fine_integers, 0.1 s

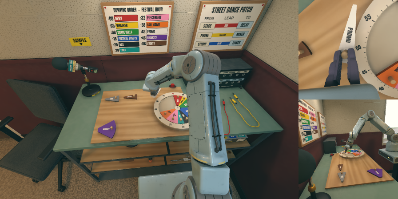R 673 75 109, 42 -15 -89, -34 -94 -1, 12. Camera 21 177 701, 71 -7 -71, -9 -100 0
67330,7471,10936,29434,-5273,6985,1211

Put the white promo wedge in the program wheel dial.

63738,5934,10840,27845,-9255,6497,0
